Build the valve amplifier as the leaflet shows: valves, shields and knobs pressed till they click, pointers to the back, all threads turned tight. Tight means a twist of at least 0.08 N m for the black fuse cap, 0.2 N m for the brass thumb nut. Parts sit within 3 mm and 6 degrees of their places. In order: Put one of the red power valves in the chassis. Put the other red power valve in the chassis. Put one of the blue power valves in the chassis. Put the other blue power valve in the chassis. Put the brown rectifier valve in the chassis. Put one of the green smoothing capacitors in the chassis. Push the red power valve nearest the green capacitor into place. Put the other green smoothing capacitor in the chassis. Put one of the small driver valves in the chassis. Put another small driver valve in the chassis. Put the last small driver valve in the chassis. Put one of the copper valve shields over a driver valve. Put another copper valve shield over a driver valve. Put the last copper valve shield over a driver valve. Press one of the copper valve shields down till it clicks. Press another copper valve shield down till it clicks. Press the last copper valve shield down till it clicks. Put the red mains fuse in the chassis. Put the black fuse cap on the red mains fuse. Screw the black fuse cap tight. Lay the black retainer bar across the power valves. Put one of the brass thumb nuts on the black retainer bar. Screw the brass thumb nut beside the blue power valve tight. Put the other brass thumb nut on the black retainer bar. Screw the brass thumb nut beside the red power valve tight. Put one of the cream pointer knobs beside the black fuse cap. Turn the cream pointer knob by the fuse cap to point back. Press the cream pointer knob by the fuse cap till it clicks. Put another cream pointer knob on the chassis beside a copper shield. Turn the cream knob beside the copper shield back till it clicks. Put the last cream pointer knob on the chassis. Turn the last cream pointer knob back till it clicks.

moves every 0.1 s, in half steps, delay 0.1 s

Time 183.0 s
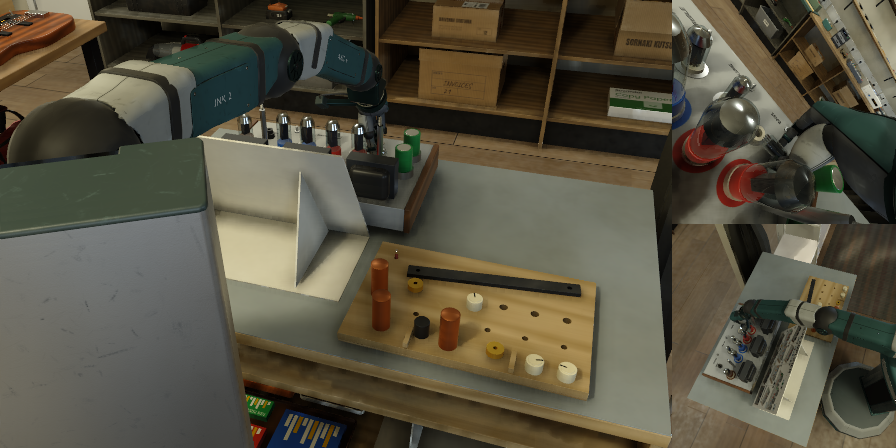C535 R521664555508599491528507596008t515529624i516561625m506544568e477575458

R500470500
R500456500m500500497
R500442500
R498432499t501508498m500501498
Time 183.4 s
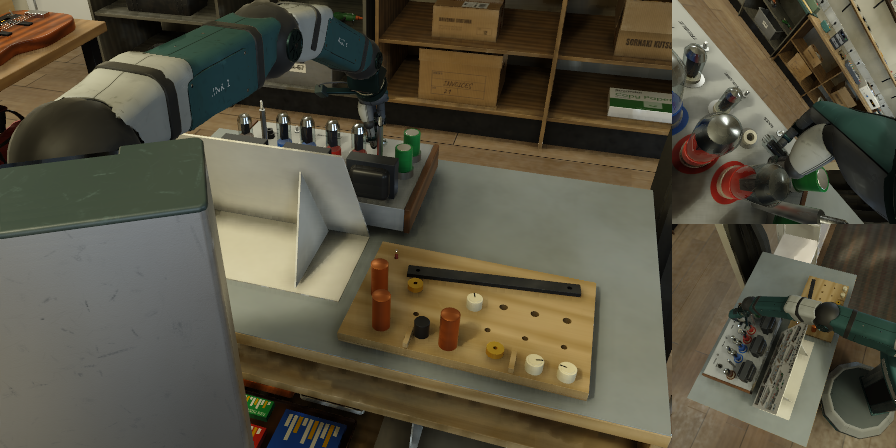C535 R521657555508599491528507596008t515529624i516561625m506544565e478568458

R498428499
R500426500
R500430500
R500436500
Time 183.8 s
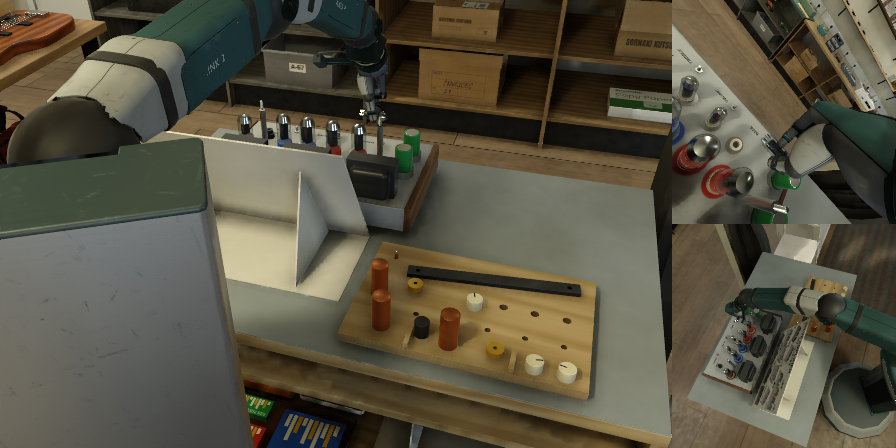C535 R521641555509599491528506596009t515529624i516561625m506545563e477555457

R500456500
R500478500
hold
hold
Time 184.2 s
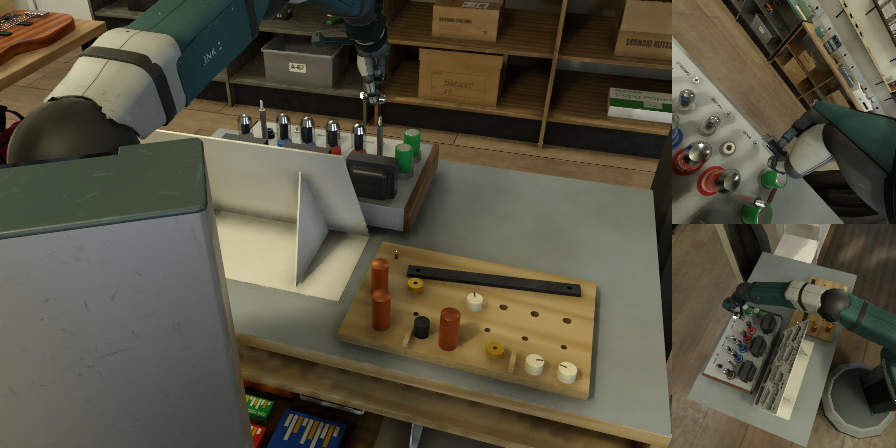C535 R520634555508599491528507596009t515529624i516561625m506545563e477549456

R500500500
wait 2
R504488491
R511478476501502498500
R526480448501506498500
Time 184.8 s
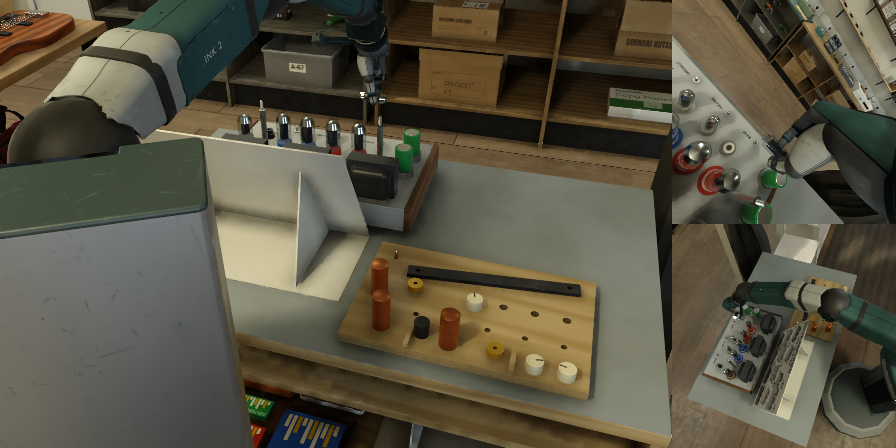C535 R521633555508599490528507596009t515529624i516561625m506545563e477547456

R539492421501508498500
R548504407501510498500
R549512404499512497500
R550518402499512497500
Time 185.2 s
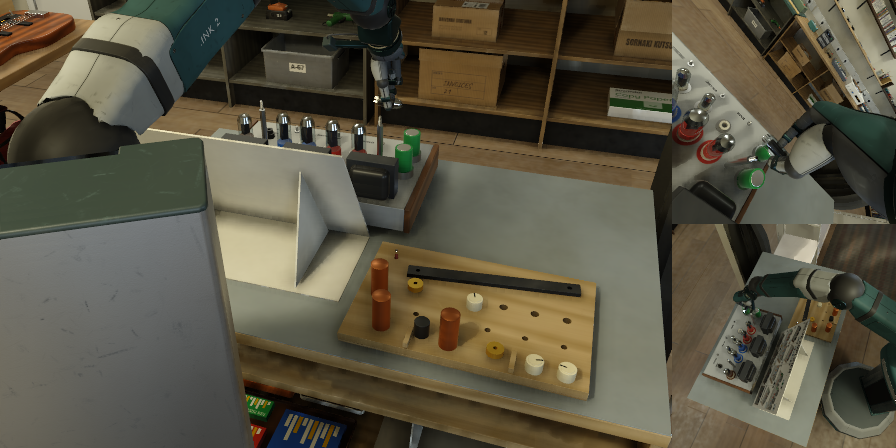C535 R528631540510599491533505594009t515529624i516561625m506545563e480533449

R550520402499512497500
R550522402499512497500
R552524403499514497500
R551526405499514497500
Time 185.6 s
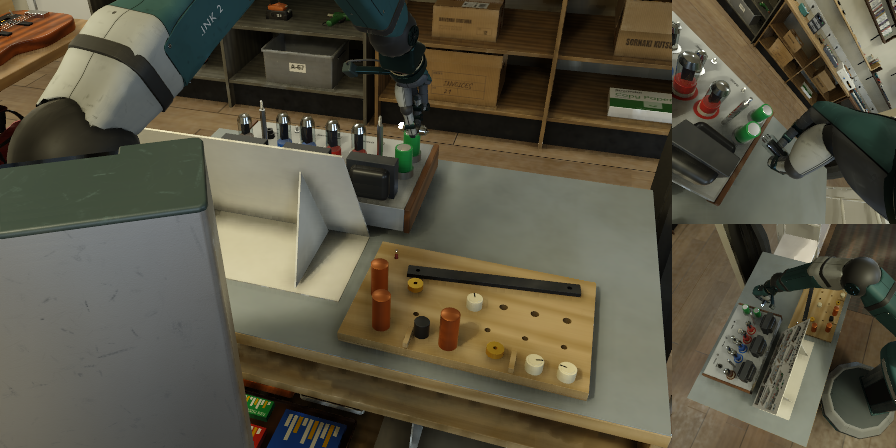C535 R538635520511599491542504591009t515529624i516561625m506545563e485525441

R551526405499514497500
R549528404499514497500
R550528402499516497500
R552528403499516497500
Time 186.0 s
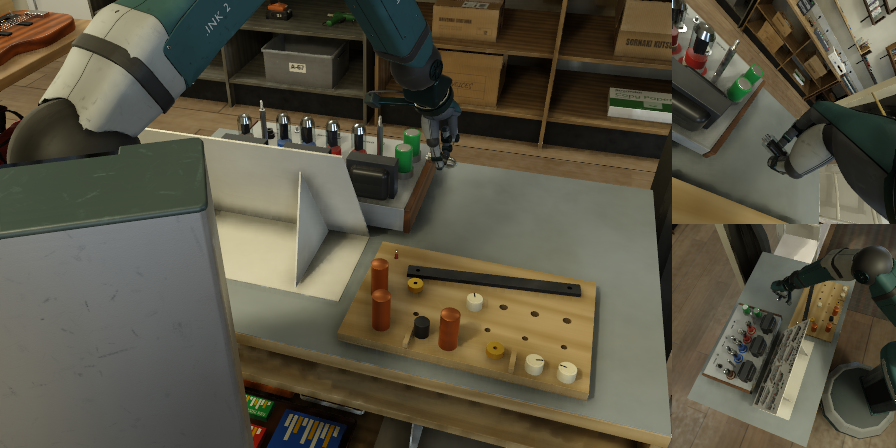C535 R547640502511599490550503587009t515529624i516561625m506545563e491522434

R552528403499516497500
R550530402499516497500
R550532402499516497500
R549532404500516496500
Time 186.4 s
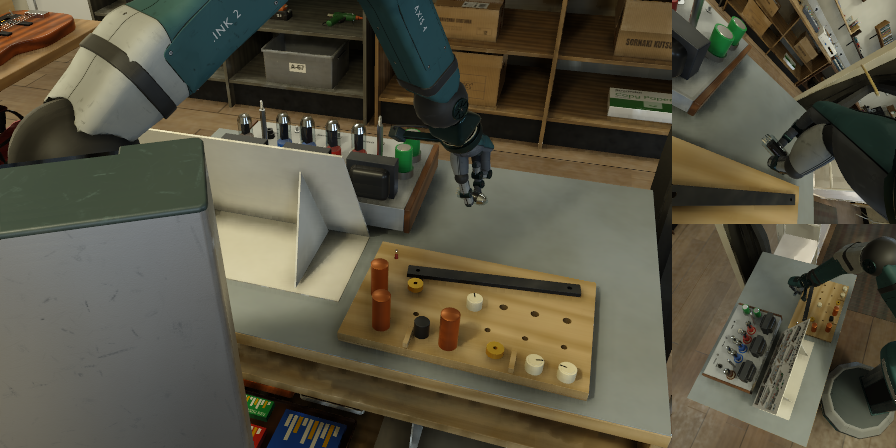C535 R559647479512599488561502579009t515529624i516561625m506545563e498523427

R549532404500516496500
R549532404499518497500
R549534404499518497500
R549538404499516497500
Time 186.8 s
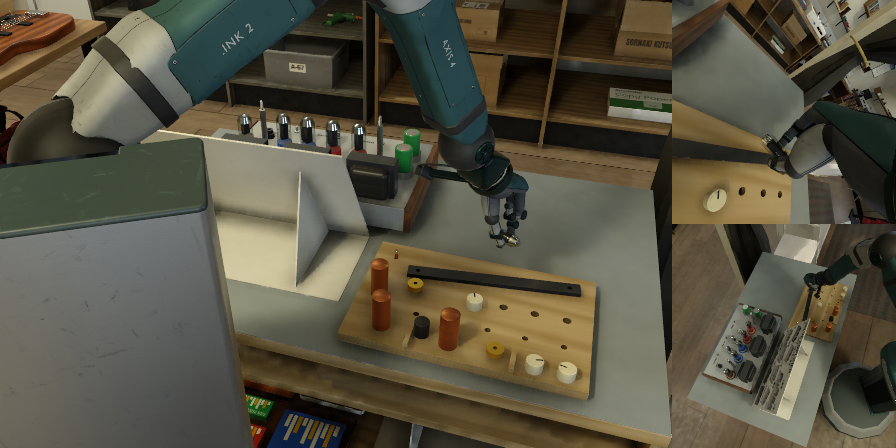C535 R569654459513598486571501571009t515529624i516561625m506545563e506526420

R548540406497516496500
R542542418499514497500
R535542435499512497500
R520540461
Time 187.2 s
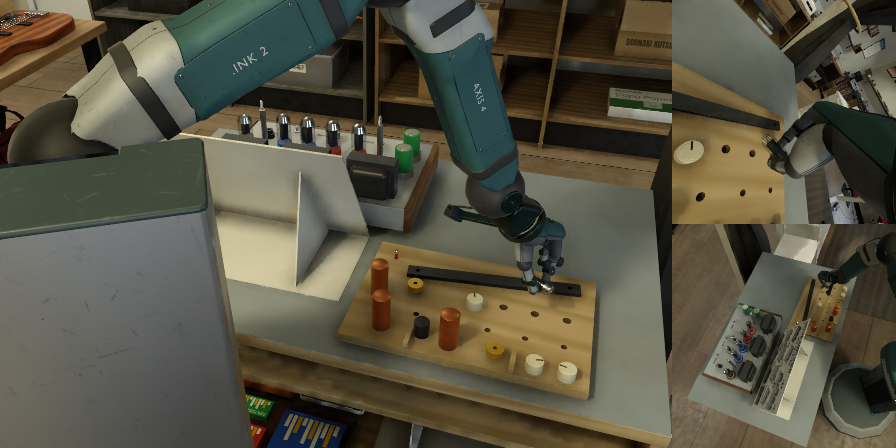C535 R578662441512598484578500562009t515529624i516561625m506545563e513532412

R508536484
R500522496
R499510497500500500500
hold
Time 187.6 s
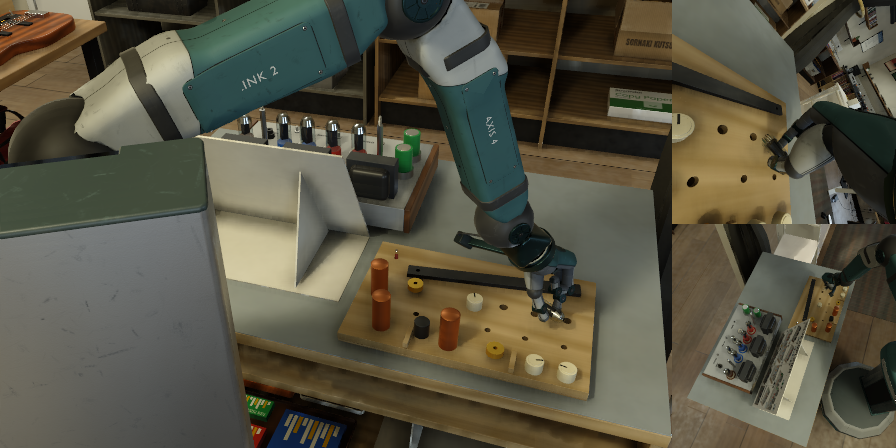C535 R581670436513598483580500560009t515529624i516561625m506545563e517539410

hold
hold
R499508502t500506499i501495499
R502518501
R502524501
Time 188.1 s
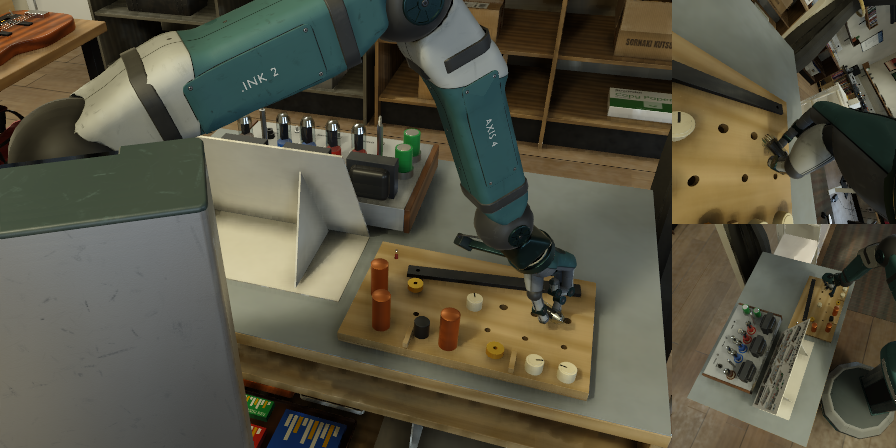C535 R581671435512598483580500560009t515529624i516561625m506545563e517540410

R500524500m500500501
R500516500t500505499i500495499
R500508500
Rt501505499m500499501
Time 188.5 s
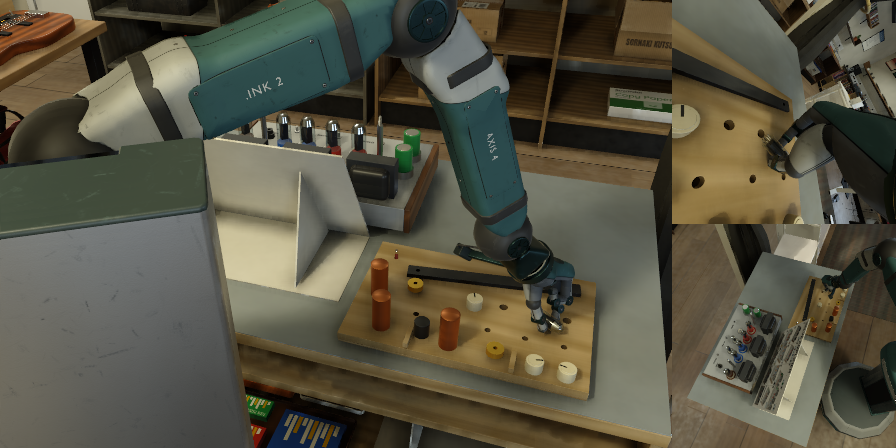C535 R581675435512598483580500560009t515530624i516561626m506545564e518544410

hold
Rm500500501
Rm500500501
R500500500502502501500
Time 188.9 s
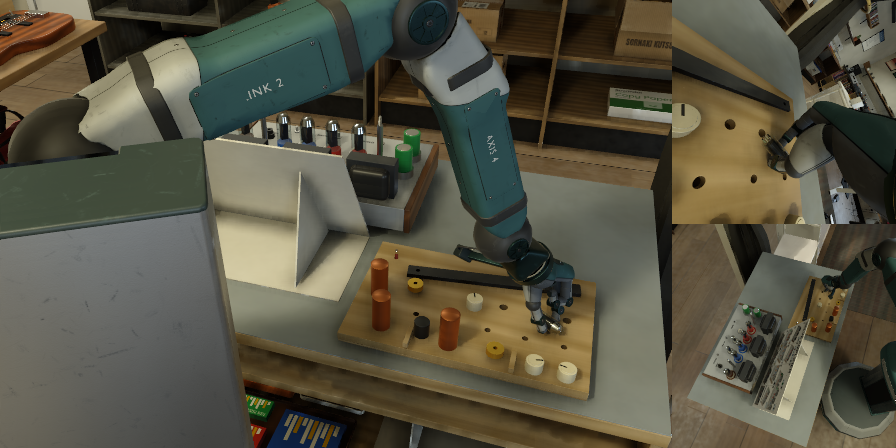C535 R581676435512598483580500560008t515530624i515562626m507544565e518544410

R500500500505508503500
R501500498509514504500
R502500496514522509500
R503498495517528510500
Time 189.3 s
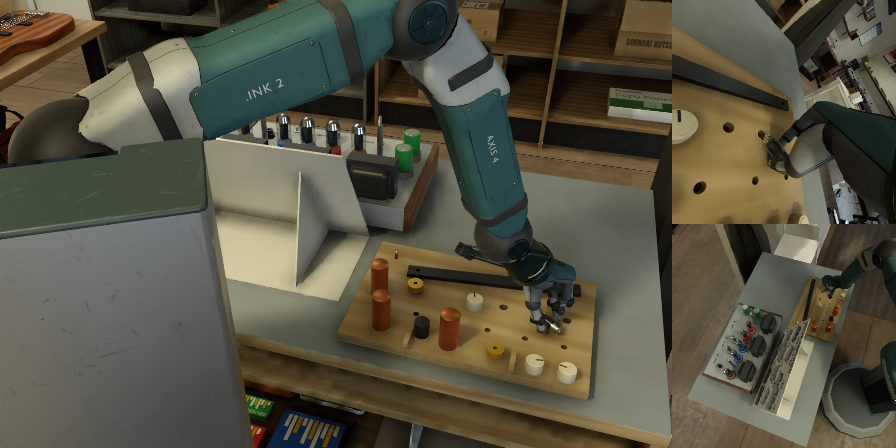C535 R581676436510599486583499555008t515530624i515562626m507544565e518544410

R503498495519530511500
R502500496520530509500
R502500496519530507500
R503500495520530505500
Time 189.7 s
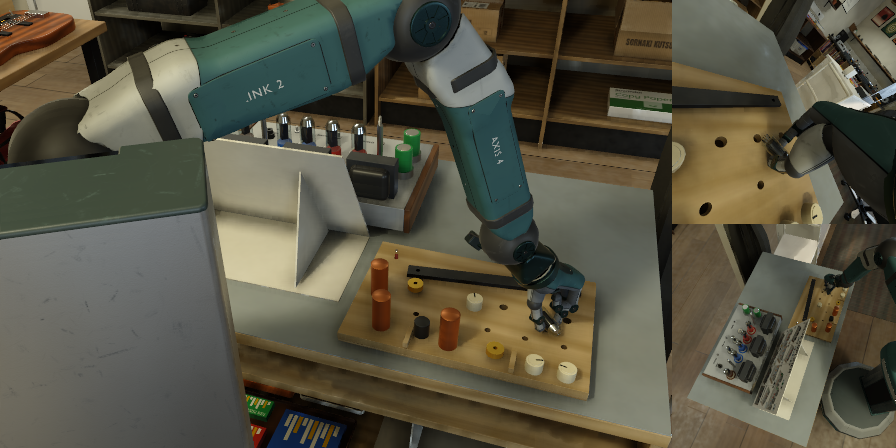C535 R581676435501600498593500536008t515530624i515562626m507544565e519544409

R501500494522530506500
R498502495522530504500
R498502495522530504500
R500502496523530502500
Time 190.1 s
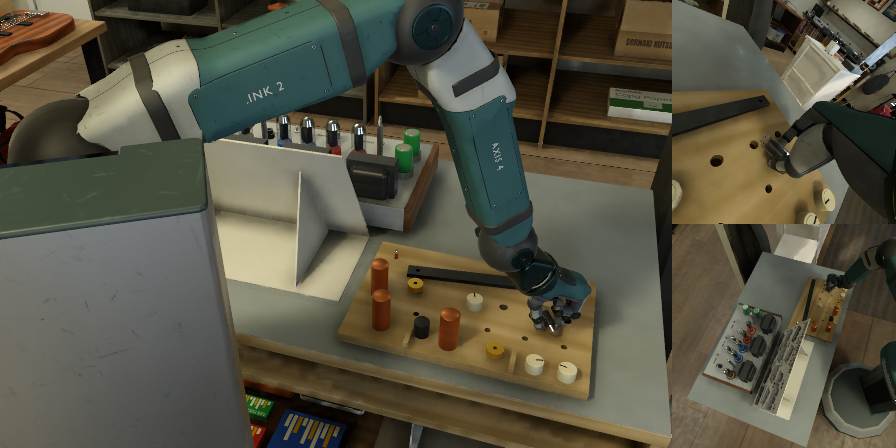C535 R581676435498599514599499514008t515530624i515562626m507544565e519544408

R498502495522528499500
R498502495522528499500
R498502495525528498500
R498502495526526497500
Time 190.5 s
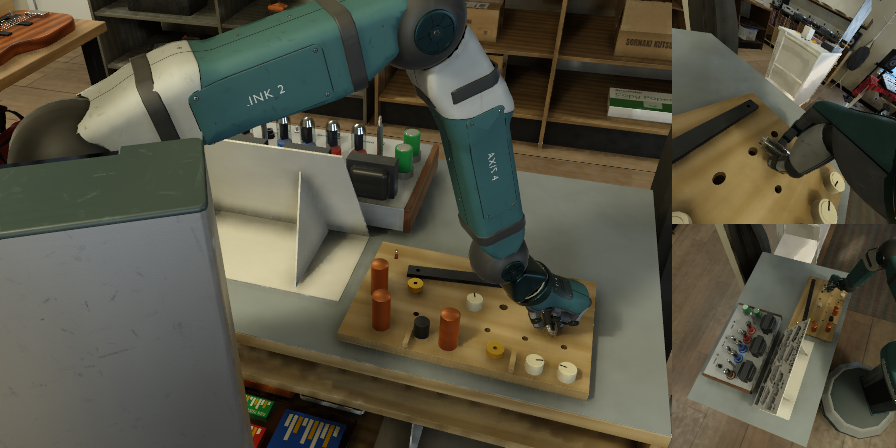C535 R581676434503595531600500493008t515530624i515562626m507544565e520545407

R496504494525524494500
R496504494525524494500t500504499
R495504496528524493500
R495504496528522491500
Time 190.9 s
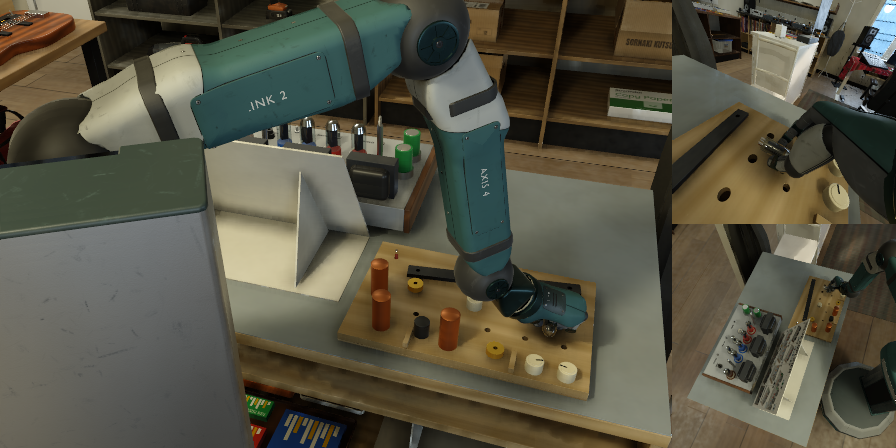C535 R581676434513587547597499474008t516530624i515562626m507544565e521548406

R495504497527520488500
R495504497527518488500
R495506496528518487500
R497506496528516487500
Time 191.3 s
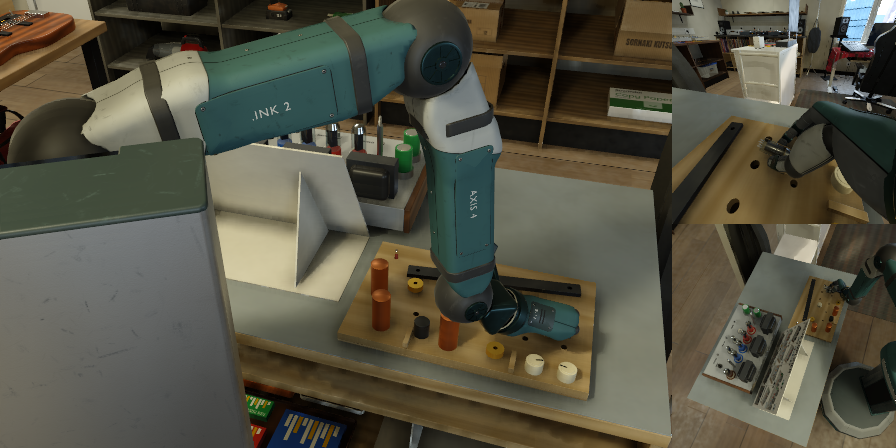C535 R581676434527575561591500459008t515530624i515561626m507544565e522553406

R496506498526512488500
R498504499520510490500
R498502499512506492500t499506499i501494499
hold
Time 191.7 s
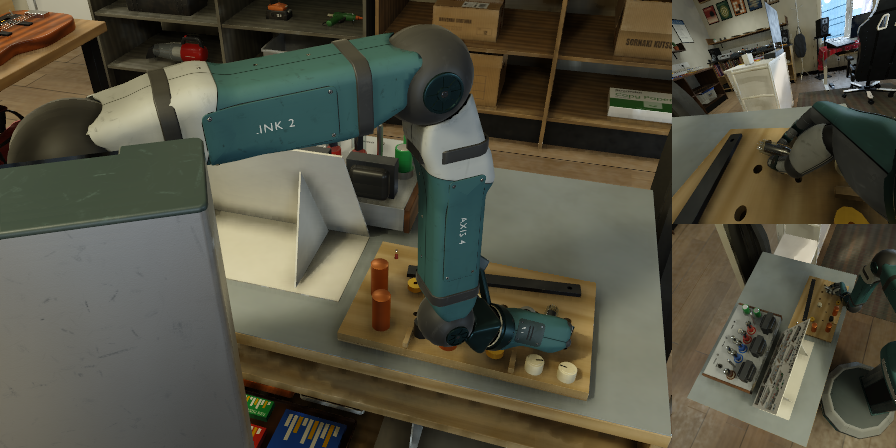C535 R581676434540560570587500451008t515530624i515561626m507544565e523560406

R500500500501500498500
hold
hold
R500488500t501505499m500500501
